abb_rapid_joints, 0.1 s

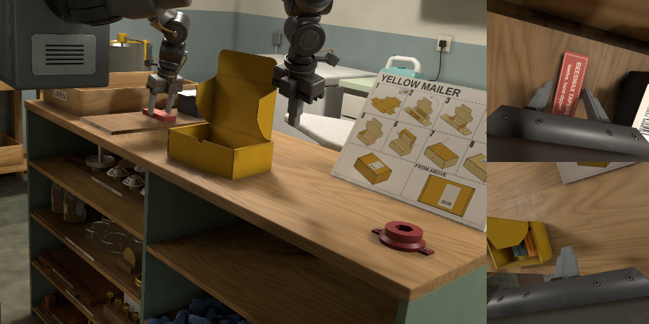R joints 107 45 -114 112 -56 1 -33, 541 -252 173, 22 25 -94, 18 -96 -22, 0. L joints 93 32 -130 64 -66 8 40, 598 462 38, -3 26 -97, 100 9 -1, 59. Torso joints 804. Base. Camera -338 -1216 454, 59 76 -29, 80 -59 8
T_ROB_R: MoveAbsJ [106.7,45.4,-113.8,111.8,-56.0,0.9,-32.8], vmax, fine, tool0;
T_ROB_R: g_MoveTo 0.0;
T_ROB_L: MoveAbsJ [93.2,31.6,-130.5,63.7,-65.7,7.6,39.8], vmax, fine, tool0;
T_ROB_L: g_MoveTo 58.7;
Set_torso [803.8];
Set_base [0.0,0.0,0.0];

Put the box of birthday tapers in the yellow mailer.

T_ROB_R: MoveAbsJ [106.8,45.4,-113.8,111.8,-56.1,1.0,-32.8], vmax, fine, tool0;
T_ROB_L: MoveAbsJ [91.8,32.1,-127.9,62.9,-66.9,5.9,38.7], vmax, fine, tool0;
Set_torso [802.9];
